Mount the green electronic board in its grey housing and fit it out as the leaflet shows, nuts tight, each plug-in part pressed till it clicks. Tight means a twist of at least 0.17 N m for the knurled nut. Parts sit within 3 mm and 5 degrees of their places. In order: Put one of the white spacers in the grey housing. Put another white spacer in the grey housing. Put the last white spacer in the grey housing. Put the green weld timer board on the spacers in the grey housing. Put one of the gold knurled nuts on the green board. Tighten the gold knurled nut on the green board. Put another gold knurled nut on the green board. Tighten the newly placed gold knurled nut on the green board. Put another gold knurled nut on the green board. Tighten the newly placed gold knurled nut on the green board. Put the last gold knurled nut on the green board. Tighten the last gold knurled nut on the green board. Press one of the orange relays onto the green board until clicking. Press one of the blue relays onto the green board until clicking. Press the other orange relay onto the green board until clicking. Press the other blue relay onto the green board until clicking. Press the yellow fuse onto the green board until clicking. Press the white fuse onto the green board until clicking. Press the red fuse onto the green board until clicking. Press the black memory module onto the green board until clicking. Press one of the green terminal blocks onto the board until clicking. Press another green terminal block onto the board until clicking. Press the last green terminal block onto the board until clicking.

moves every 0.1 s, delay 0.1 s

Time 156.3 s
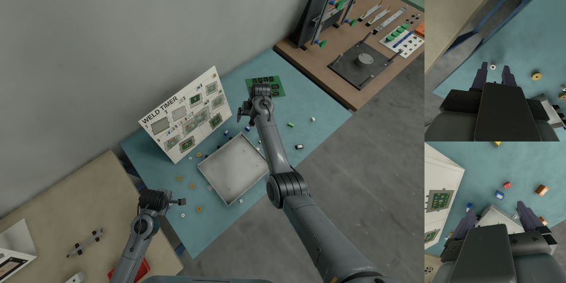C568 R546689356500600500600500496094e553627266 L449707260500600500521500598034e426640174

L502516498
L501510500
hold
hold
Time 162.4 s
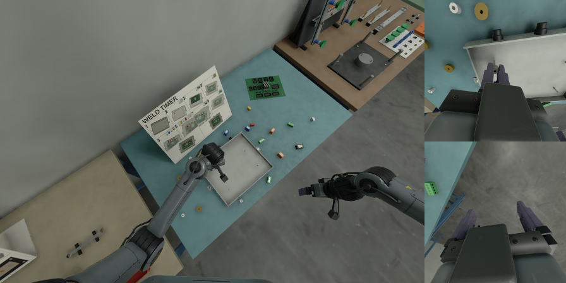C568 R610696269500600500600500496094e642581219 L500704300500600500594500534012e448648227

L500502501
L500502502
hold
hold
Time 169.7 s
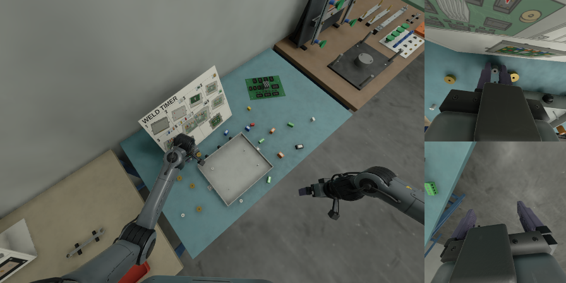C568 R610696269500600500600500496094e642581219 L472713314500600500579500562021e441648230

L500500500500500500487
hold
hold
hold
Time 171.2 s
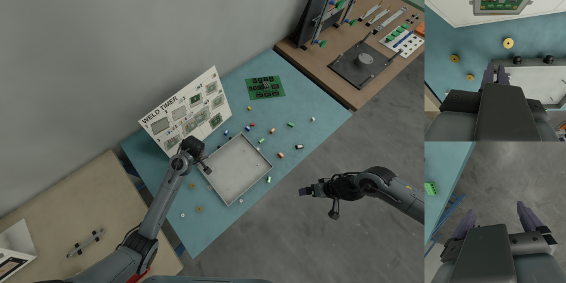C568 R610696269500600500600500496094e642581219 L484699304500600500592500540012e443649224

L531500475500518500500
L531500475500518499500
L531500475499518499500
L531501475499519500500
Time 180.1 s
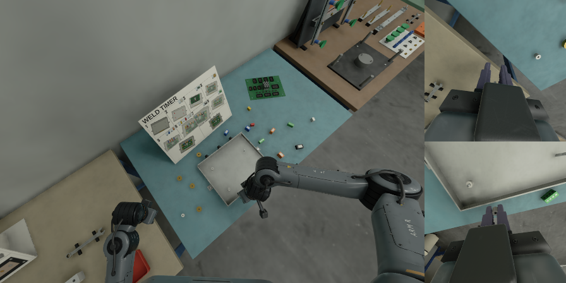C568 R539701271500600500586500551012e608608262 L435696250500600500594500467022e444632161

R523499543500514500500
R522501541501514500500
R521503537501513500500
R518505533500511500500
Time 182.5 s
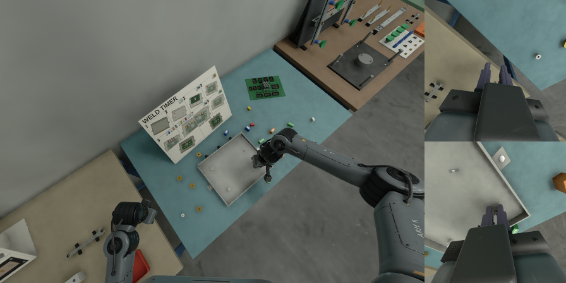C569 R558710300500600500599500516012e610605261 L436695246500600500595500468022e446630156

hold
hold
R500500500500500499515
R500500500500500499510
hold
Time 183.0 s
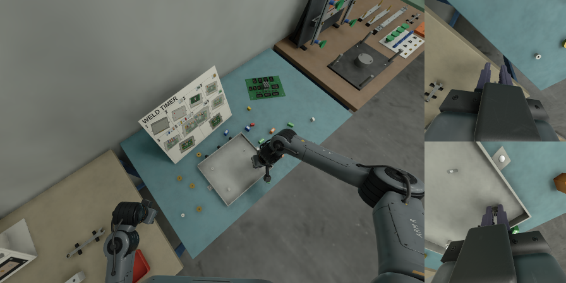C569 R558711300500600500599500516012e609605261 L436695246500600500595500468022e446630156

hold
hold
hold
hold
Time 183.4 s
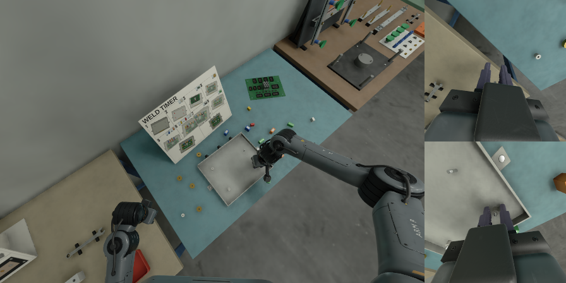C569 R558711300500600500599500516022e609605261 L436695246500600500595500468022e446630156

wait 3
R500489500 L491500505500497502500
R498478499500499501512 L480499511500494504500
R487474493500495501500 L467498517499492506500
R475477484500489500500 L457498521499489508500
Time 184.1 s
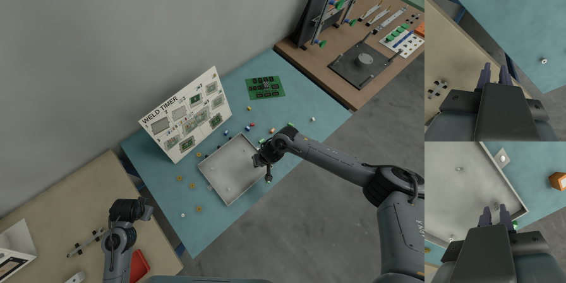C569 R557705300500600500599500517022e611603261 L430695249496600500596504474022e443632158

R464487478500484500500e488499511 L451498521500487508500
R460496475500482500500 L450498518501487507500
R460499473500482499500 L451499513501487505500
R459501473499482499500 L451499509501487503500
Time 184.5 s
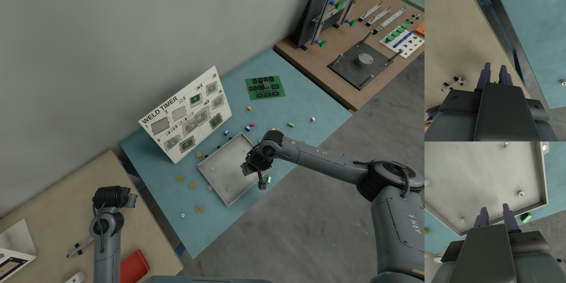C568 R541701293500600501592500540034e606605267 L407695262485599498599514492022e435640173

R458501474499481500500e471508513 L451500504502487501500
R458500474500481500500e468500518 L451500500503487499500
R459499474500481500500e464497519 L452501493503487497500
R458500474500481500500e460495519 L452501489502488495500
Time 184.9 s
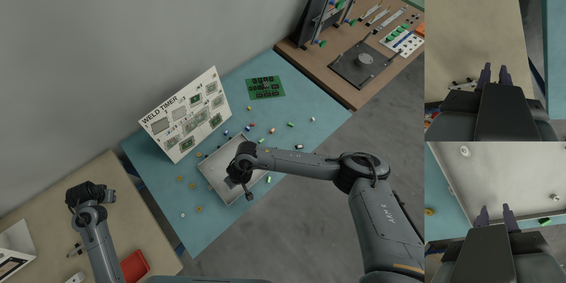C569 R524701283500600500579500562034e593607274 L388695264486599498598514510022e440646186

R458500473500482500500e458498515 L453502485502488494500
R458500474500482500500e456501511 L456502484502488493500
R459500473499481500500e453496511 L467501486501491494500
R459500473499481500500e451496507 L478500491500494496500
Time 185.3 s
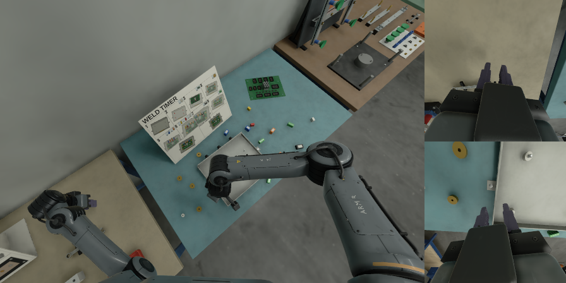C568 R503702270500600500555500584034e574607280 L366696257498600500595502531022e444650205

R459499474500482500500e452501501 L489501495
R459500473500482500500e453504496
R459501473500481500500
R459502474500481500500 L500499500500500500500
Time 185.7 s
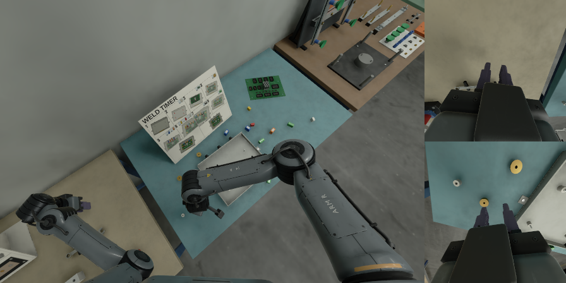C569 R485701258500600500529500596034e552607282 L362697255500600500594500534022e440650210

R461504476500483500500
R465506477500485500500
R474509483500488500500
R484511489500492501500e485508488
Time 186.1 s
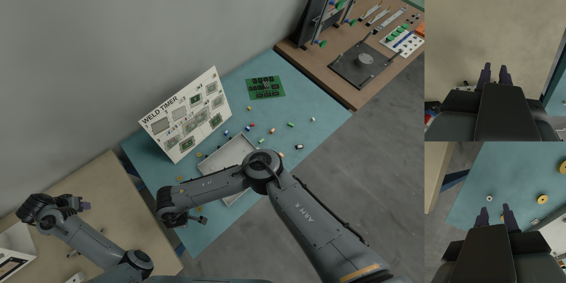C569 R470703249500600500506500600034e533609276 L362696255500600500594500534022e440650210

R493507496e496507493
R498502499500499500500
hold
hold
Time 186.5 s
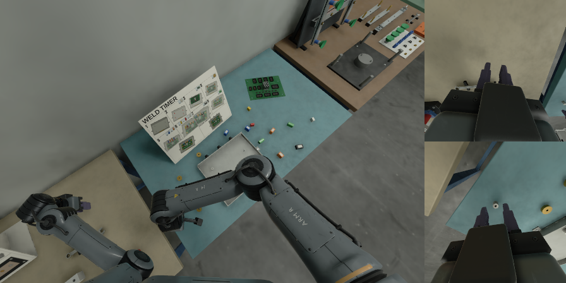C569 R467705242500600500498500600034e530609269 L364695250500600500594500535022e442648206

hold
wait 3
R501500501
hold
R500500500
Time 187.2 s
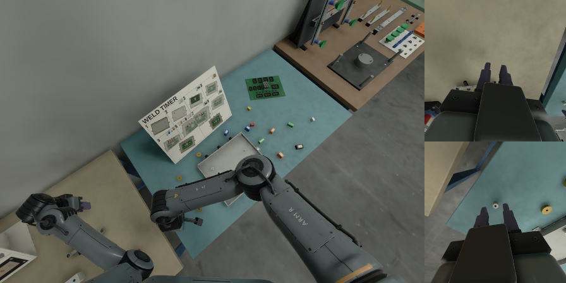C569 R467705242500600500498500600034e530609269 L364695250500600500594500535022e442648206

hold
R500504499
R500512500
R500516500500500500487
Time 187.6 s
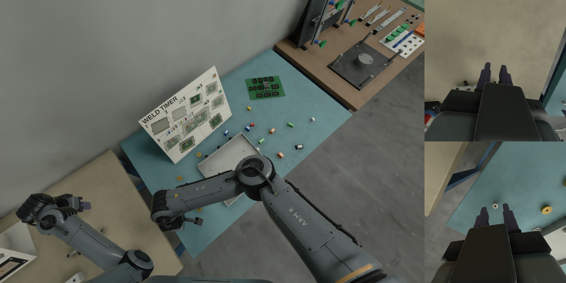C569 R467705242500600500498500600034e530609269 L364695250500600500594500535022e442648206

R500516500e505514492
R501512500e506515492
R501506499
hold
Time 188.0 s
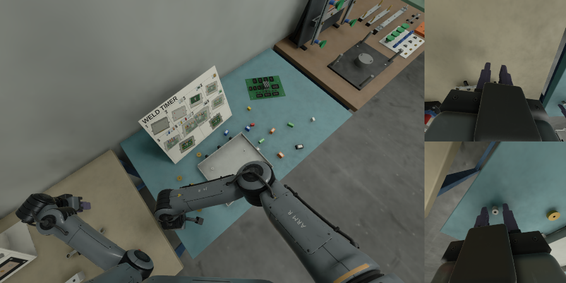C568 R466713246500600500499500600026e530616269 L362696255500600500594500534022e440650210

hold
R500500500500500500487
hold
hold
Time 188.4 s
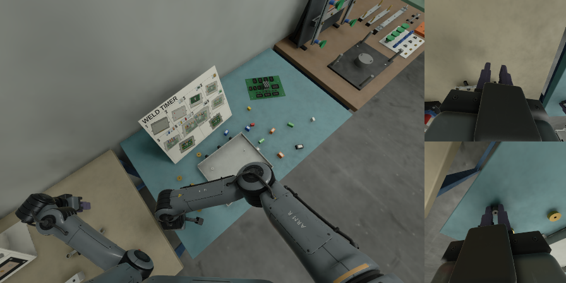C568 R466714246500600500499500600013e530616269 L362696255500600500594500534022e440650210

hold
R500500500500500500494
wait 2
R501490502500501500500 L506500505
R504480505500502500500 L514500511
R514474514500506500500 L523501518
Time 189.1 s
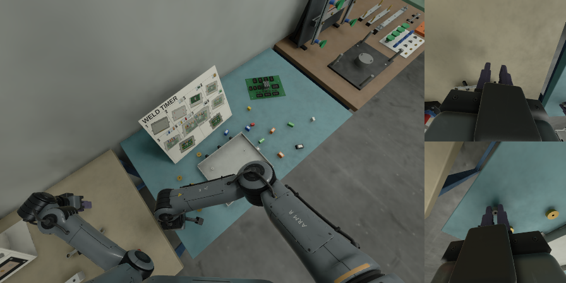C569 R466710247500600500500500600013e530616270 L364696257500600500594500534022e441650210

R523473523500510500500e524481523 L530501522
R530479531500513500500e529475526 L534500525
R534488535499515500500e531473525 L535500527
R536495536499516500500e535479519 L534500526
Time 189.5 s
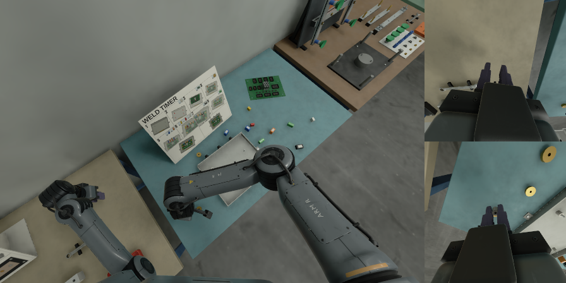C568 R477701258500600501516500599013e540608278 L377696267500600500594500534022e443650206

R536498537500516500500 L531500524
R535499536500516500500 L523500518
R535500536500516500500 L515500511
R535501537500516500500 L507500505
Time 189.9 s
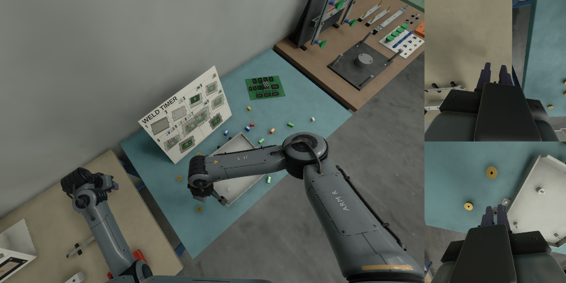C568 R491700272500600500537500593013e557602284 L389697275500600500594500534022e442649203

R536501537500516500500 L502500502
R536500537500516500500
R536499536500516500500e529491499
R536500537500516500500e526490499
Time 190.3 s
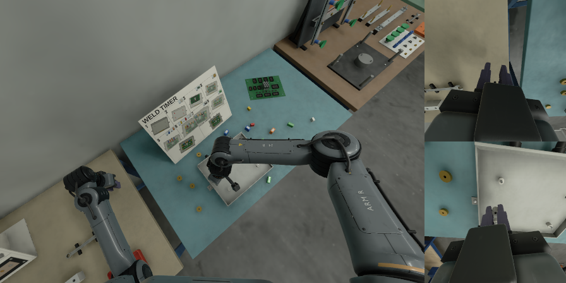C568 R509700290500600500561500579013e573599284 L390696277500600500594500534022e442649203

R536500537500516500500
R535500536500516500500
R535500536501516500500
R533502534501515500500
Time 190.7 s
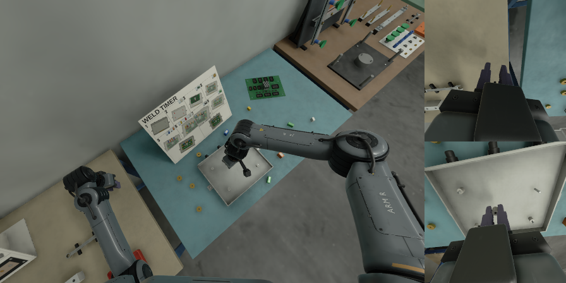C569 R525700306500600500579500561013e584596283 L390696277500600500594500534022e442649203

R531503531500514500500
R527505528500512500500
R523506524500511500500
R517509518500508499500
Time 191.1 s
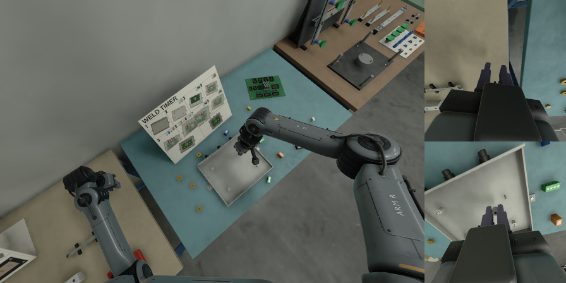C568 R537701318500600500589500546013e589595281 L390696277500600500594500534022e442649203

R511511511500505499500
R505507505
hold
R500500500
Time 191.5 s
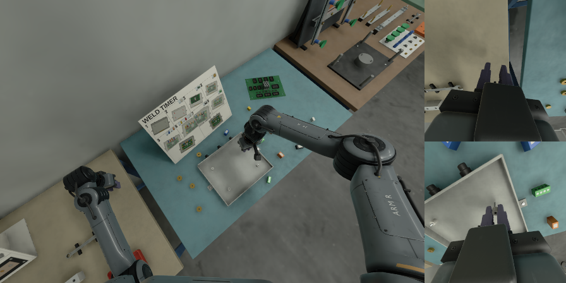C569 R542705324500600500593500538013e588597281 L390696277500600500594500534022e442649203

hold
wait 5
R499502500
R498504500
R499505499
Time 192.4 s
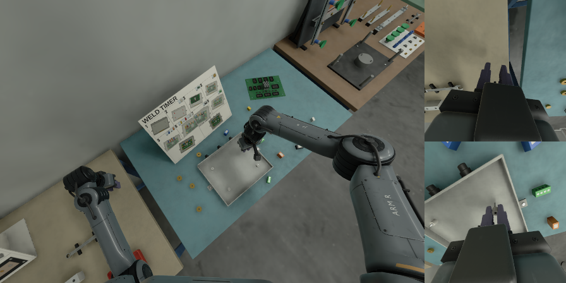C568 R542705324500600500592500538013e588597281 L390696277500600500594500534022e442649203

R500505500
hold
hold
hold
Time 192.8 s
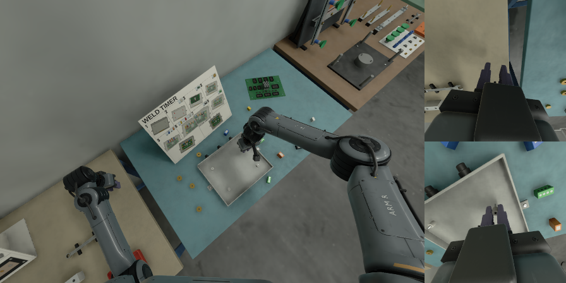C569 R542707323500600500593500538013e587598281 L390696277500600500594500534022e442649203

R500506500
R500511500
R499513499
R500511500
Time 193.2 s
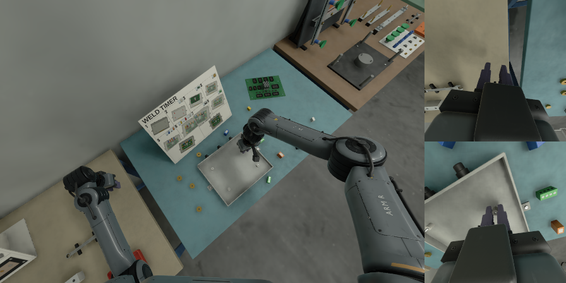C568 R542710323501600500592500538013e586600281 L390696277500600500594500534022e442649203

R500507500
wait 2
R500500500500500500515
R500500500500500500509
hold
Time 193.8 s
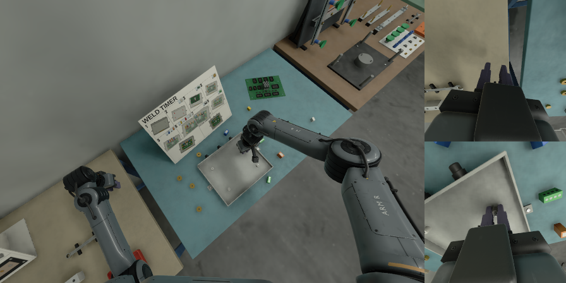C568 R542712323500600500592500538013e585601280 L390696277500600500594500534022e442649203

hold
hold
hold
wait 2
R501491499 L510500498
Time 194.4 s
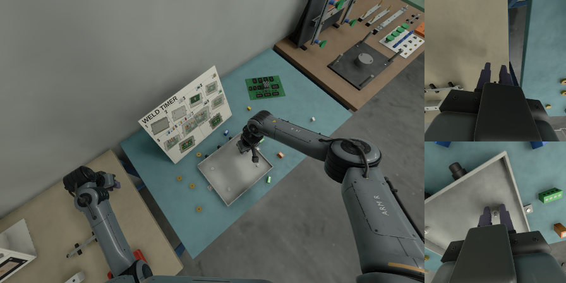C568 R542712323500600500592500538022e585601280 L390696277500600500594500534022e442649203

R504480498 L522500495
R514471493500501500500 L536501492
R523468486 L546501490
R533474479500502500500 L551501489
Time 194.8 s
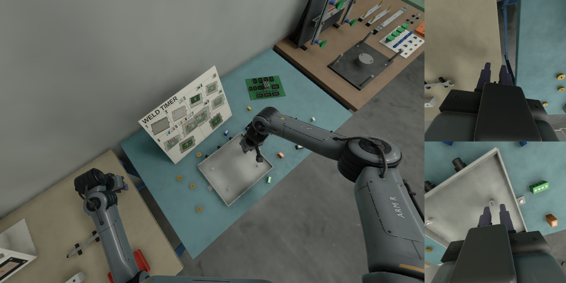C568 R546703321500600500593500537022e591597280 L402696274500600500594500534022e445648197

R539484476500503500500e543485480 L551501489
R541492474499503500500 L550500489
R542497475499502500500 L550500490
R542500474500502501500 L550500490
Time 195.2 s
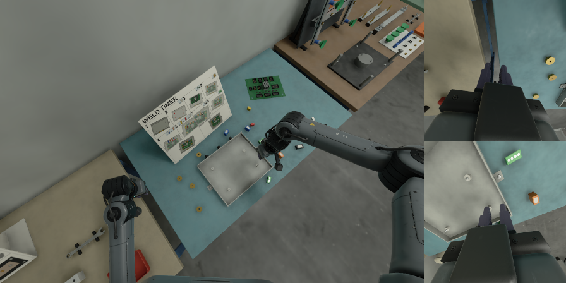C569 R564695307500600500594500535022e611589268 L426695265500600500594500535022e444642177

R543500474500503500500 L548500490
R543500474500503500500 L538500492
R542500474500503500500 L524500495
R542500475e525489468 L512500498
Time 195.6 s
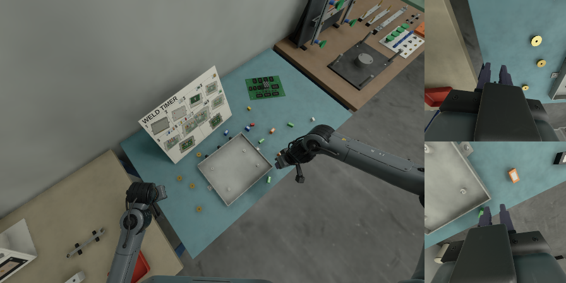C569 R582696299500600500595500530022e625588257 L443697265500600500594500534022e430641176

R540500476500502500500e522486470
R537501477500503500500
R534501479
R527501483499501500500
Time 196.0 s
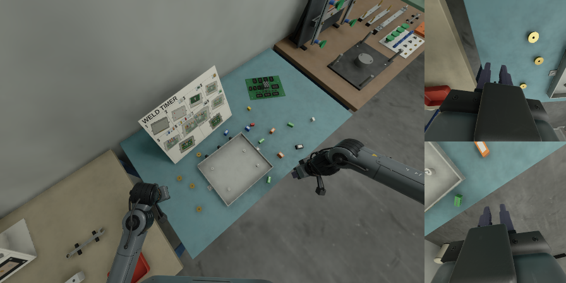C568 R599696288500600500596500526022e635583243 L445697265500600500594500534022e429641176

R518501489500501500500
R509501495500501500500
R503501498
hold
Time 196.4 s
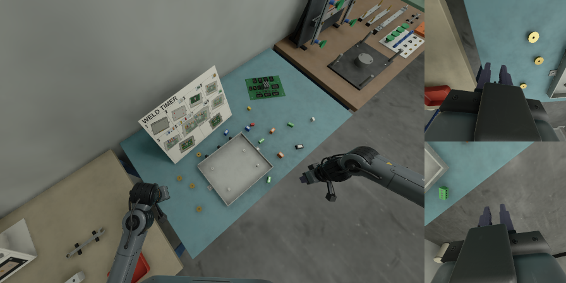C569 R606697284500600500597500525022e638581236 L445697265500600500594500534022e429641176

hold
hold
B502498506
B506493517
B511489530
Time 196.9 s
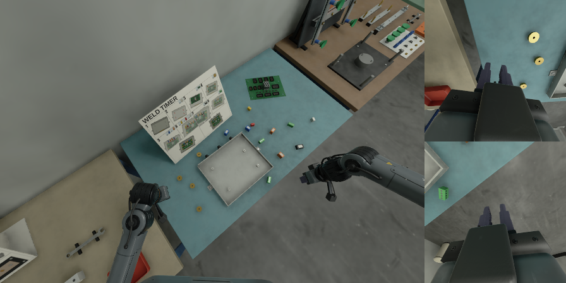C569 R606697284500600500597500525022e638581237 L445697265500600500594500534022e429641176

B515485541
B518481551
B521478559
B524476566
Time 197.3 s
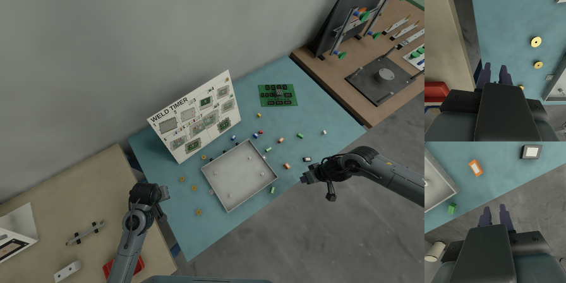C569 R608699280500600500596500528022e643583233 L448699255500600500593500537022e436643165

B526475571
B527474575
B527473575
B527474573
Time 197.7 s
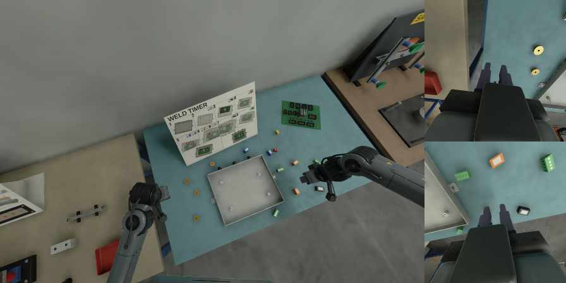C569 R606698286500600500596500529022e640583239 L446698260500600500593500538022e434643170

B525475570
B523477565
B521479558
B518482549
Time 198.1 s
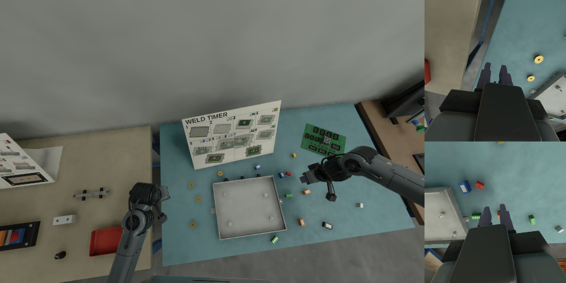C569 R605697285500600500596500528022e639581237 L445697261500600500593500537022e432641171

B514486540
B509490528
B505494516
hold
